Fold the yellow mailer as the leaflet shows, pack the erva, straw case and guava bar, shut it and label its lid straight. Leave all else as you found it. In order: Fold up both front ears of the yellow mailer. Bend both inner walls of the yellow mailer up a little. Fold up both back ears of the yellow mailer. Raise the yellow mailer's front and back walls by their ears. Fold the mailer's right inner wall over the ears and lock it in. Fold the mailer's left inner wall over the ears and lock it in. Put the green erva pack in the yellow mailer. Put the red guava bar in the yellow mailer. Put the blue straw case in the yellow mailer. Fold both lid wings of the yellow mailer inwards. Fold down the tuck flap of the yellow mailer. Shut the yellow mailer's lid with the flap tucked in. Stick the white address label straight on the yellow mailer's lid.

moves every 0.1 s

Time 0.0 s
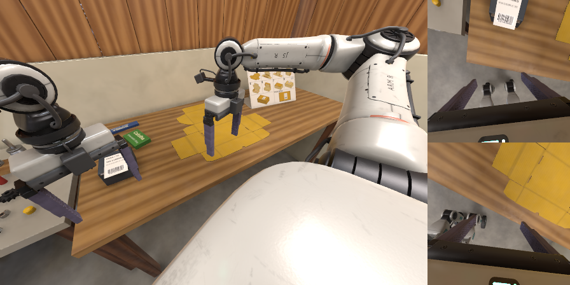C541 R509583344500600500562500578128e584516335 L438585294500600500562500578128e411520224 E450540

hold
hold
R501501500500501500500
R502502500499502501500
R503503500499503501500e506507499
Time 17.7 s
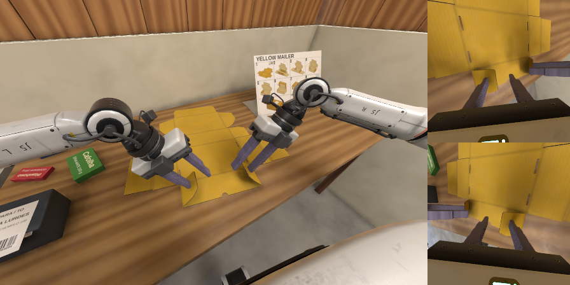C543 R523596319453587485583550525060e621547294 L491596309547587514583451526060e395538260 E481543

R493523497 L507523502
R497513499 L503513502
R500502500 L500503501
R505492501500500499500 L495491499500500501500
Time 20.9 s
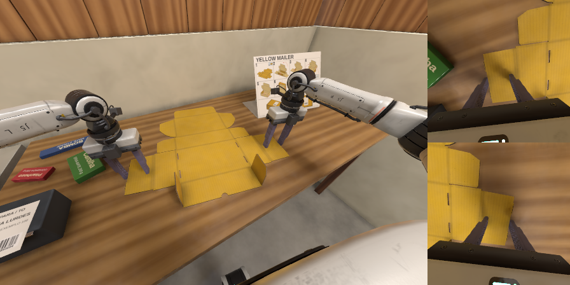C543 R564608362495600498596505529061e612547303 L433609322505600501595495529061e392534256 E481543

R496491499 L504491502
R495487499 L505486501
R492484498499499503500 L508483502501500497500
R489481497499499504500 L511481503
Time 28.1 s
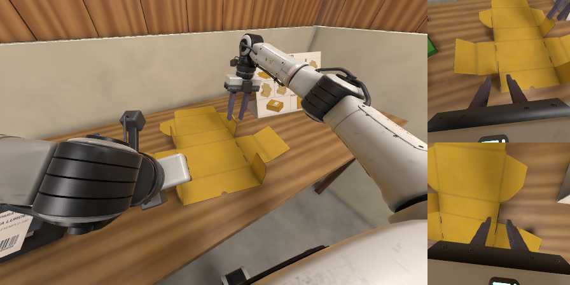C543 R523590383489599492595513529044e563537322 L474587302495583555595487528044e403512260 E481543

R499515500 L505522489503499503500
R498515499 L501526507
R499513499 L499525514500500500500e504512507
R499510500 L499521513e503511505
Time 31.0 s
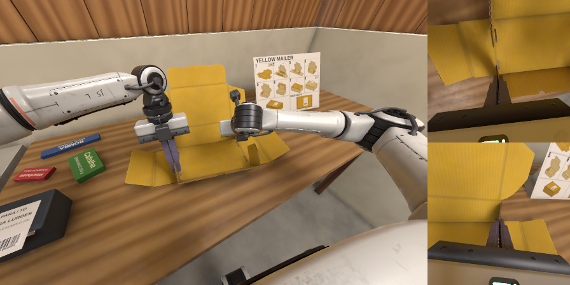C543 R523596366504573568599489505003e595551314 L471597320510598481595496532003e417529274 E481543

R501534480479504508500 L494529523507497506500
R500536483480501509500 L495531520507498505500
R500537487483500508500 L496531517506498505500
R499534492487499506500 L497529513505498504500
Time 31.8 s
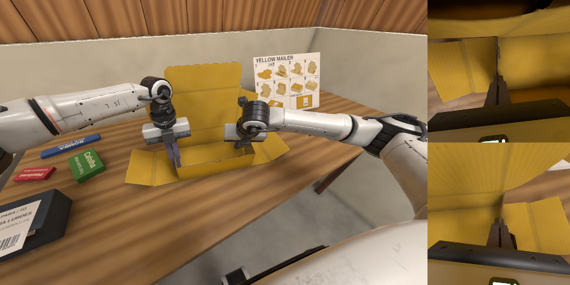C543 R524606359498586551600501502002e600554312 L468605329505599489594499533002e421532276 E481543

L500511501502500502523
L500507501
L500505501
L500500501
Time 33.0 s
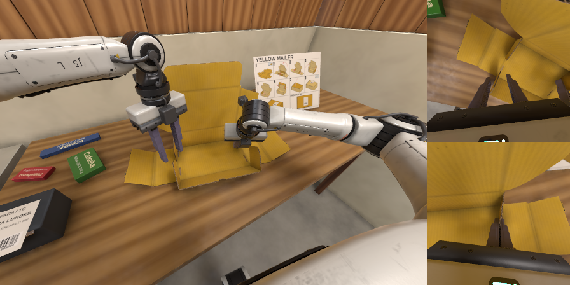C543 R524606358498586551600501502002e600553311 L469583322501600498556501583054e417516271 E481543

L502495487504454502500
L501495487504454501506
L502496488504457500500e494482489
L502499490504462499500e496483490
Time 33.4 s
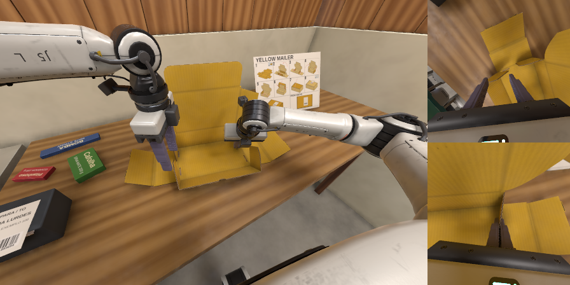C543 R524606358498586551600501502002e600553311 L470580316499600505493495600061e414509266 E481543

L501509495502474499500
L499518502501486499489
L497514513500494500500
L495504521
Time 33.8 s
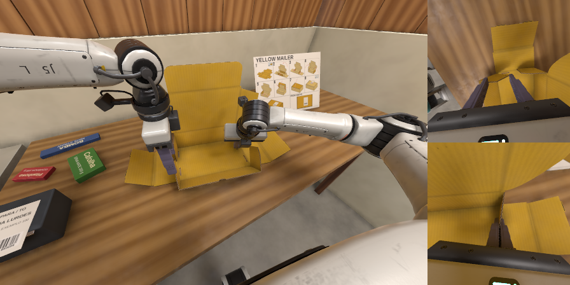C543 R524606358498586551600501502002e600553311 L469585318498600507473493596051e414508266 E481543

L494502525
L494505526
L494508525
L494510524
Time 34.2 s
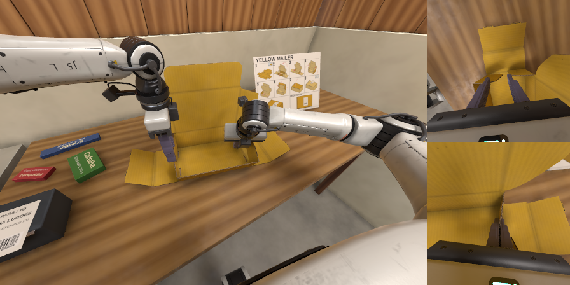C543 R524606358498586551600501502002e600553312 L467585327498600506473494596050e417511269 E481543

L495512523
L495513521
L496514518500500500500
L497515516499500500497
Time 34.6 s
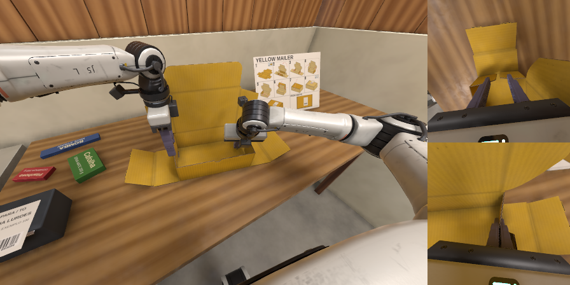C543 R524606358498586551600501502002e600553312 L465588336499600506473494596049e420515272 E481543

L499515511498501500500
L501514506498501500500
L502511503498500500500
hold
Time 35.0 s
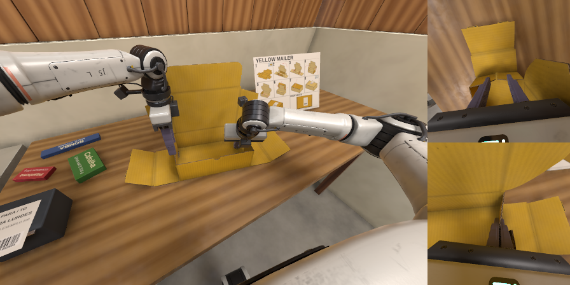C543 R524606359498586551600501502002e600553312 L464590338499600503474497596048e423518274 E481543

L501511503
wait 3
R499515499494498501513
R499511499
R498507500
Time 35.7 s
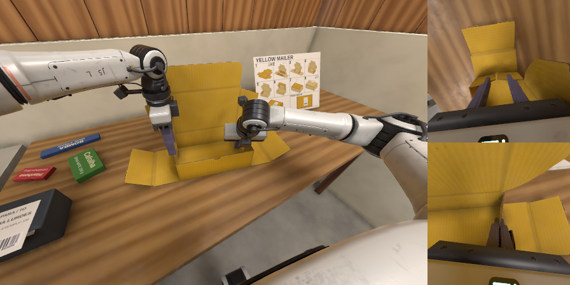C543 R524606358498586550600501502002e600553312 L464590337499600502473497596048e423518274 E481543

R498502500
R498489500
R500471502497500501493
R505456503497499500500
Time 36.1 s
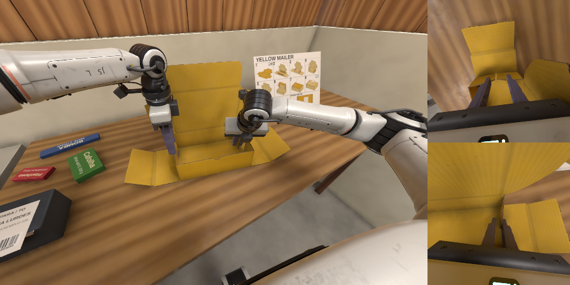C543 R524602358497588547600502503015e599550312 L464590337499600502473498596046e423518274 E481543

R513450506497498500500
R533466512494496499500
R550486518491493497500
R558496521490492497500
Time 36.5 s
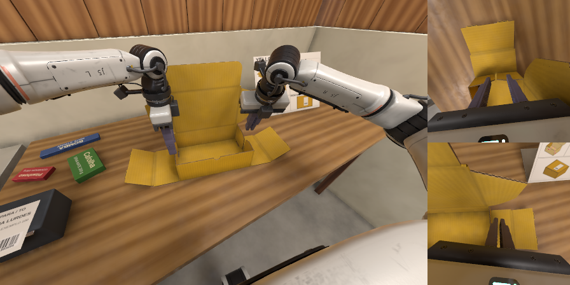C543 R538585362496592539600500510006e607543308 L465590338499600504473496596045e423518274 E481543

R559499521491492498500
R560500521491492498500
R558502520491492498500
R546514517493493498500
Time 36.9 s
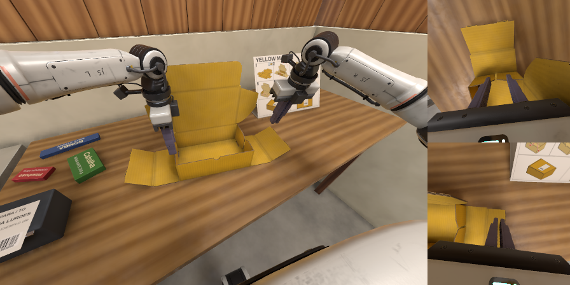C543 R563584372494597525598501522006e615542301 L465590338499600504473496596046e423518274 E481543

R533529512495495498500
R517539507497497499500
R505542503
R499537501500500500500
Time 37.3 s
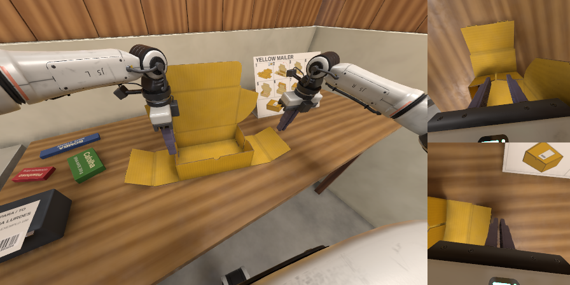C543 R572596375494598520596501527006e616545299 L465590338499600504473496596046e423518273 E481543

R496526500500500502500
R489506499498500507500
R483489497497500513500
R476481495495500518500
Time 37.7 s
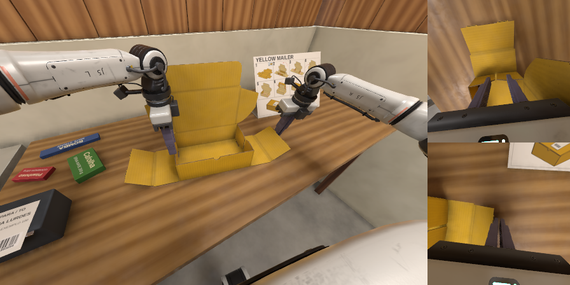C543 R568602374483597517596512526006e617546298 L465590338499600504473496596045e423518273 E481543

R470482493494500520500
R467490493495500517500e501498499
R469500494497500513500
R479512496498500507500
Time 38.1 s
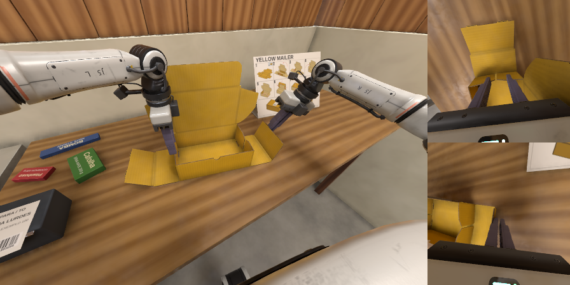C543 R556597370459591511590537524006e618546298 L465590338499600504473496596046e423518274 E481543

R490521498
R493512499500500498500
R492497499501500496503
R489484499502500494500
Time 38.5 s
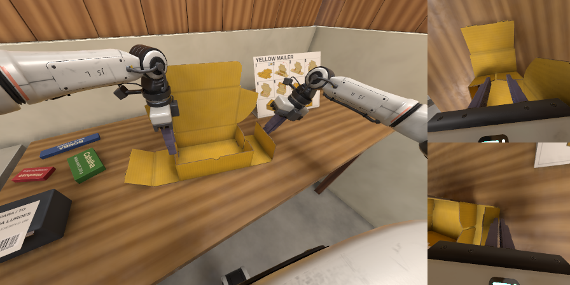C543 R552600369460591511590536524006e617547298 L465590338499600504473496596046e423518273 E481543

R487478499502500492514
R483475498502500491500
R479475497502500492527
R473479495502500494500
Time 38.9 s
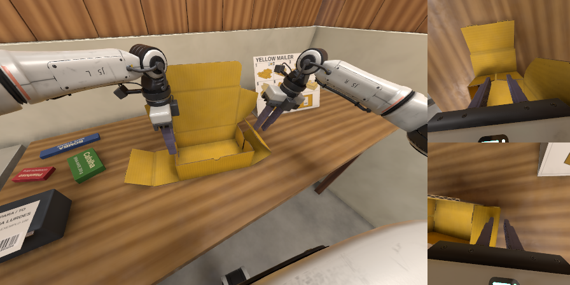C543 R545589367472595514594524525038e612544303 L465590338500600503473497596045e423518274 E481543

R469485494502500496516
R470495494502500499500
R474502495503501501500
R485504498
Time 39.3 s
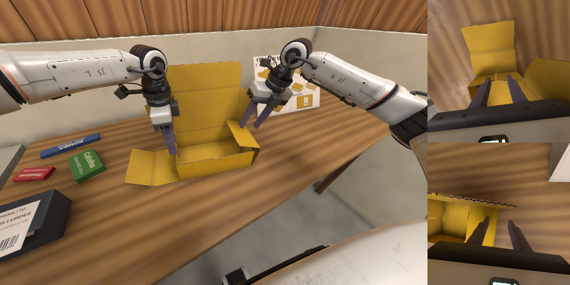C543 R533586364474595518594521526054e607544308 L465590338499600504473496596045e423518274 E481543

R495503500
hold
hold
R491507500501500503503
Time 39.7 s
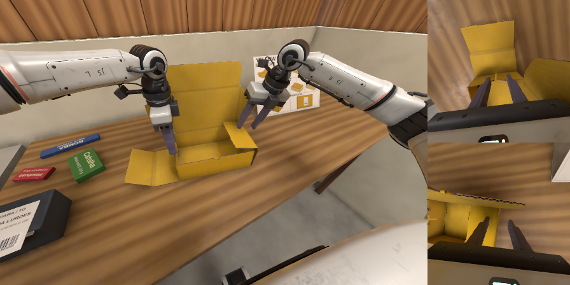C543 R532586363474595518594521526054e607544308 L465590338499600504473496596045e423518274 E481543

R483513499504501505487
R483517500508502501500
R486518501511502495477
R491521504516501491500
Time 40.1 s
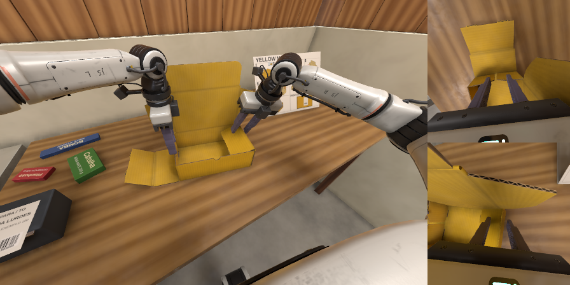C543 R525591363473592530595520526036e607546307 L465590338499600504473496596046e423518274 E481543

R499523508521500490487
R502523510524497491500
R502522510525493491495
R504522512524492492500
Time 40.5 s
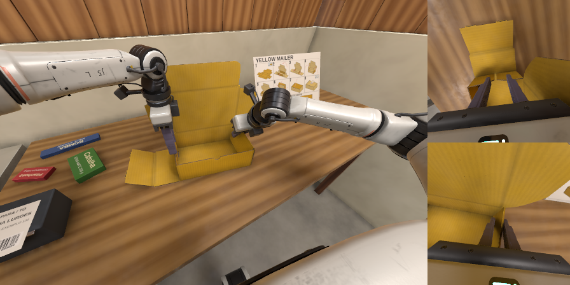C543 R525597366482577561594497533021e609550306 L465590338499600504473496596046e423518274 E481543

R503521512520491494500 L500511500
R503519510514493495500
R503517507509497496491
R503513505
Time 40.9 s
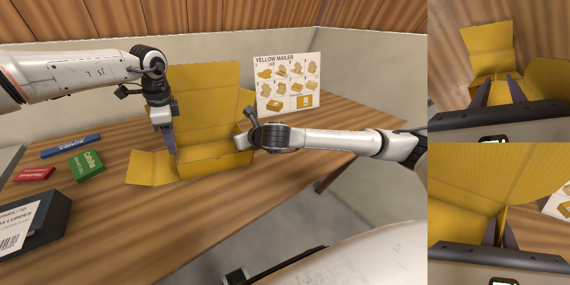C543 R525601369478561576590484540016e612554302 L464590338499600504473496596046e423518274 E481543

R502512503500500498500
hold
R501512503
hold
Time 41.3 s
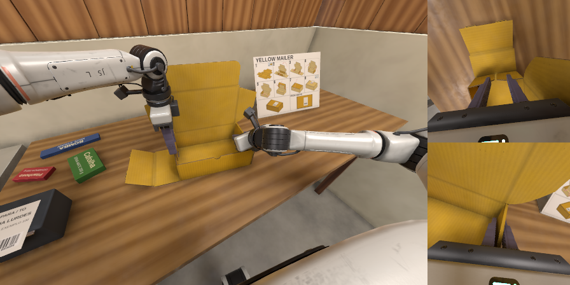C543 R525602369478561576590483540015e613554302 L465590338499600504473496596046e423518274 E481543

R501513502
R501515502
R501518502
R501520502
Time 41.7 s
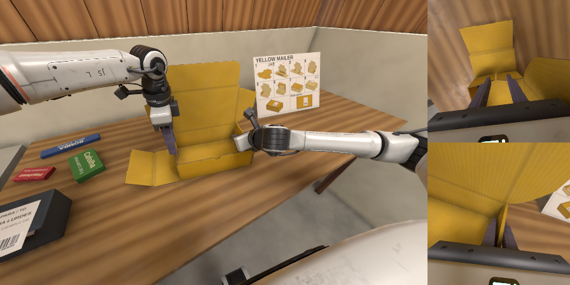C543 R525602369478561576590484540015e613554302 L465590338499600504473496596046e423518274 E481543

R501522503
R501521503501500498500
hold
R500517504
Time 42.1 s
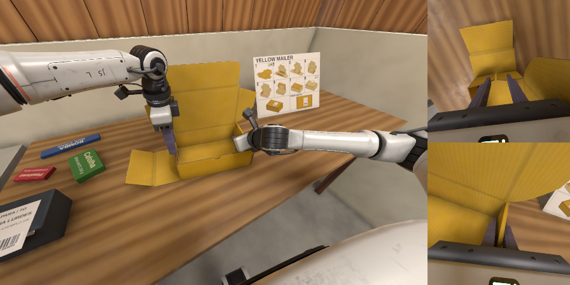C543 R525604369479564574590483539015e612555302 L465590338499600504473496596046e423518274 E481543

hold
L500508500
L499495500498501500500
L496482500499504500462
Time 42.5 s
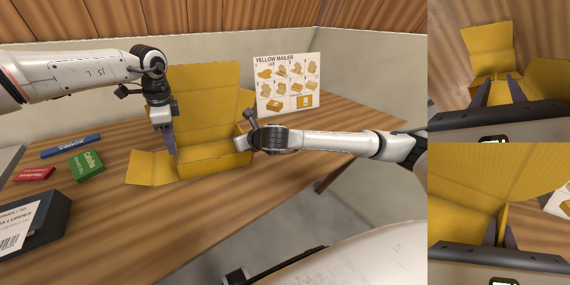C543 R525604369479564574590484540015e612555302 L464590338499600504473496596046e423518274 E481543

L481479500501519501500
R501514504 L464486498503535503500
L455496497503544504500e464495482
L452501497503547506500
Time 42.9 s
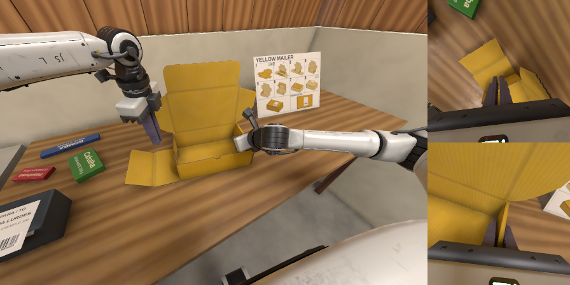C543 R525604368479564574590484540015e612554302 L451582336498600508519492598006e412514268 E481543

R500513505 L452503498503548507500
L452503498503547507500
L452503498503547508500
R502512504 L455506497502544509500
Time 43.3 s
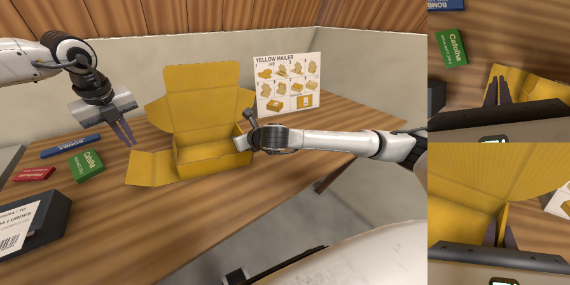C543 R525604368479564574590484540015e612554302 L430583334496599517579493561006e397517257 E481543

L465518498501534508500
L477531500501523505500
R501511504 L489540501500512503500
L498543501500504501500e497515501
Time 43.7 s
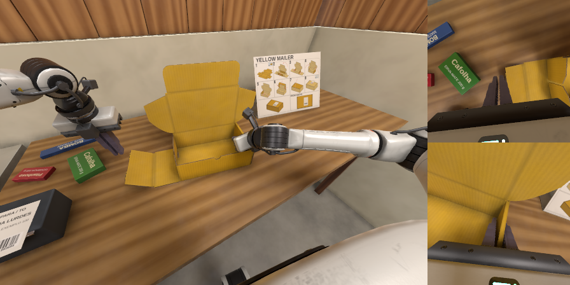C543 R525604368479564574590484540014e612554302 L419594333495598520596500527006e390524252 E481543

L503536502500501499500
L504524502501500497500
R502510504 L509506503502499492500
L516489505503499487500
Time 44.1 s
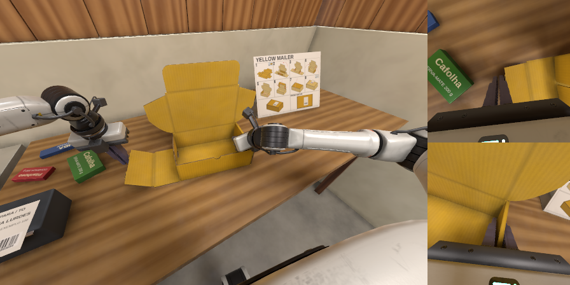C543 R525604368479564574590484540014e612554302 L421604333501598522596494526006e389528252 E481543

L525480507504500482500
R501509504 L531481509505501480500
L532490509504500483500
L530501509503500487500
